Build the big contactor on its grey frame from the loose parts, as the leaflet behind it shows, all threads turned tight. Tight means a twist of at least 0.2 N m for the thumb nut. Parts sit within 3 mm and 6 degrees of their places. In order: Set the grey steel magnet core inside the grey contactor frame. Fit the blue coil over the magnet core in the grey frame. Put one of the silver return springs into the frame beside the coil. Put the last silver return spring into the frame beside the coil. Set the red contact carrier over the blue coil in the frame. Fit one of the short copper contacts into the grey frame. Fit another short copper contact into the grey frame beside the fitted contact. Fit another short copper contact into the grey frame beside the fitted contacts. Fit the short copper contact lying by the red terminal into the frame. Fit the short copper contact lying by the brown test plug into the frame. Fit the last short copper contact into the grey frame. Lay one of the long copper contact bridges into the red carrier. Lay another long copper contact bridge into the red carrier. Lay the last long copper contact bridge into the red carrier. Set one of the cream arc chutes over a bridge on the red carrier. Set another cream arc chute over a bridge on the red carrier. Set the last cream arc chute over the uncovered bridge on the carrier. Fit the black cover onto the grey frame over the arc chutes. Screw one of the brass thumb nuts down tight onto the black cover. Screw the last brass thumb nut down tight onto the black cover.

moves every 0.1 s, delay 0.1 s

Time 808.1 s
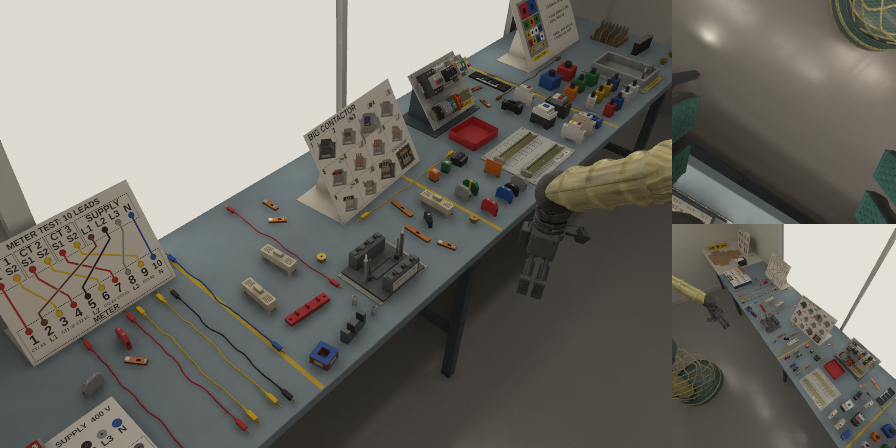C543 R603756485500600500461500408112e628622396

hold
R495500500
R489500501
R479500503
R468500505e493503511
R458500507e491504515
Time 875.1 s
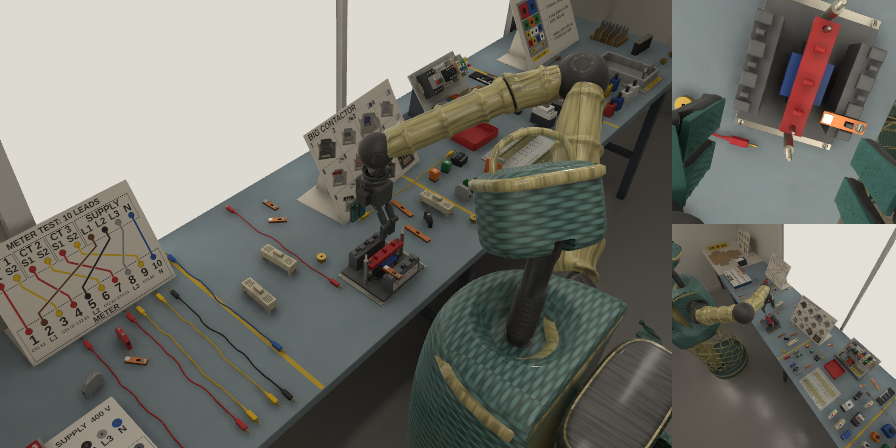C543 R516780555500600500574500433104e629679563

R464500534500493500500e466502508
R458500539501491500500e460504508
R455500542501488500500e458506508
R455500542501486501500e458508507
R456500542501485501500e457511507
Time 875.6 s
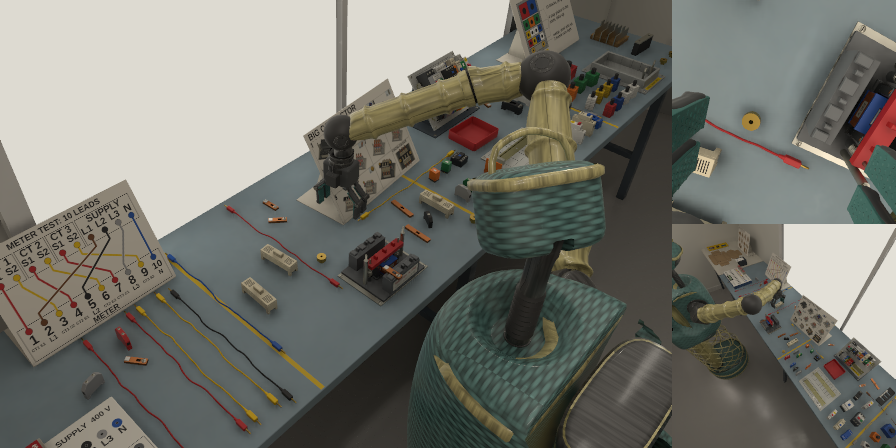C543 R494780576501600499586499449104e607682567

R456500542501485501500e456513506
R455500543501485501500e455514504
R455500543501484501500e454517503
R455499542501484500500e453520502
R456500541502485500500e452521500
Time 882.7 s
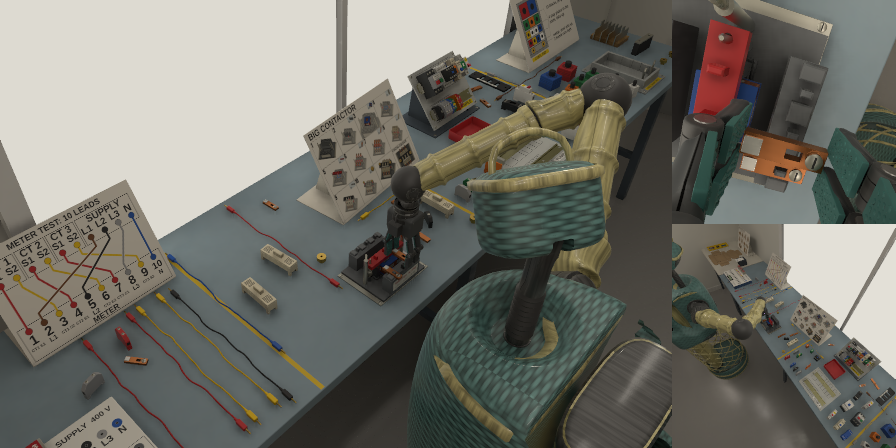C543 R539801547500600500573500431057e648694563

hold
hold
R500506499
R500511499
R500512500
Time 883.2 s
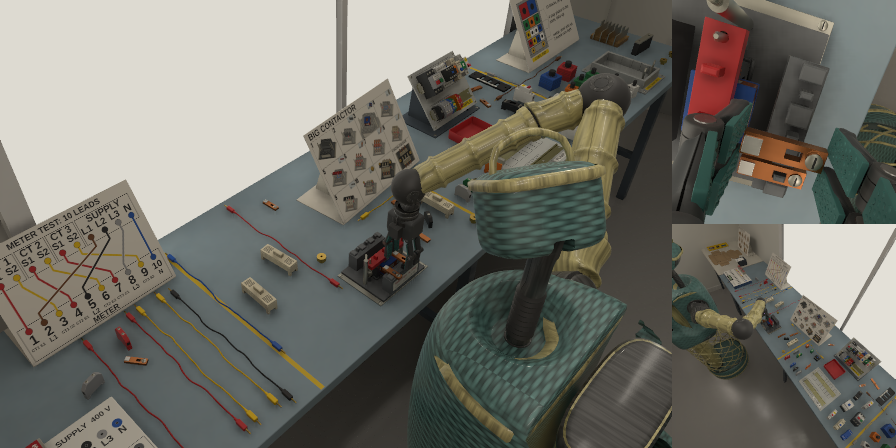C543 R539803547500600500573500431057e647694564

R500510500
R500508499e499505503
R500507499
R500507500
R500506500
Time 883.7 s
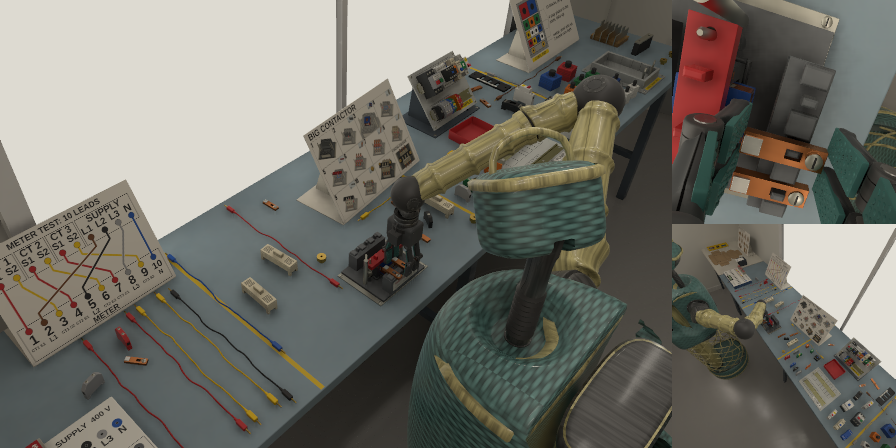C543 R539808547500600500573500431057e645696565

hold
hold
hold
R499500500500500500510
R499500500500500500507
hold
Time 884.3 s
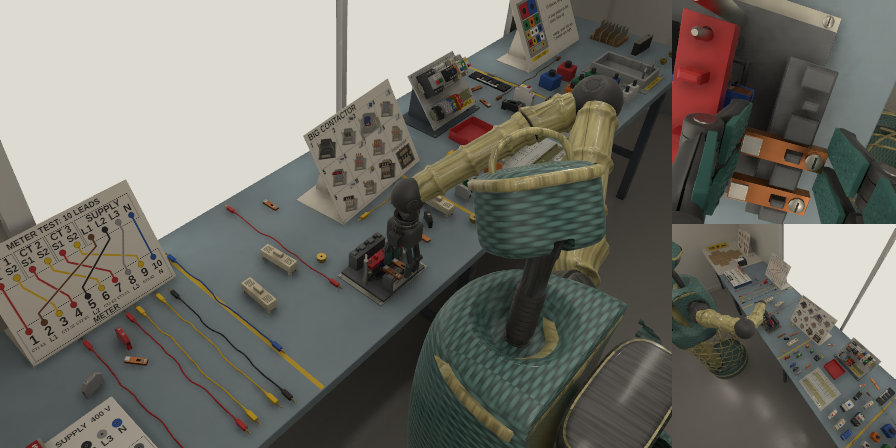C543 R539809547500600500573500431060e645696566

R500500499
hold
hold
hold
R500491500
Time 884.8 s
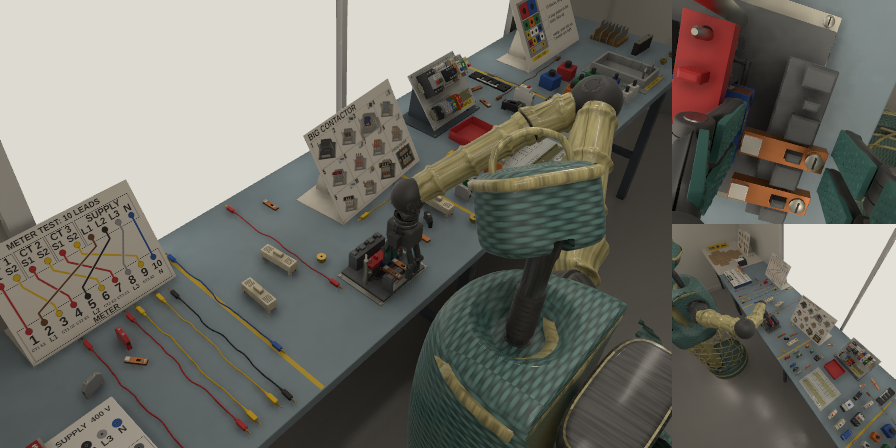C543 R539809547500600500573500431064e645696566

R500480500
R500467499e514494492
R499456499e517492490
R499445500e518488488
R499437500500500500540e517485486
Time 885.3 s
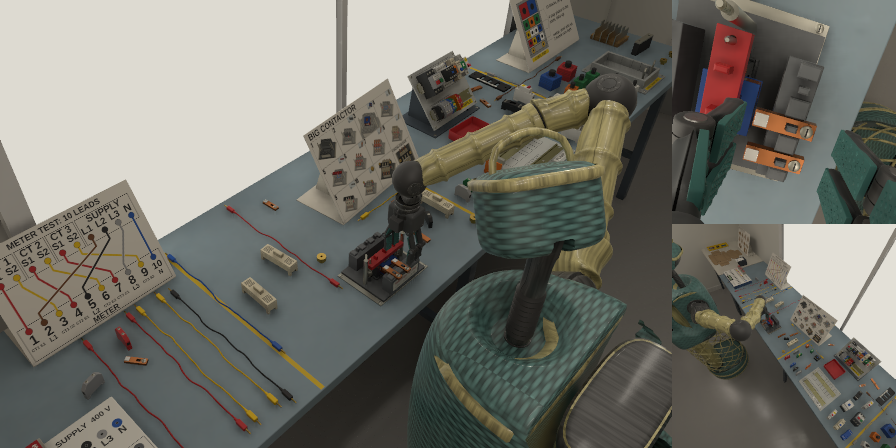C543 R539790547500600500573500431064e653692561

R499434499e515483485
R499436500e511484486
R498441502e507493492
R495448504500499499500e502499499
R489460511e492493501
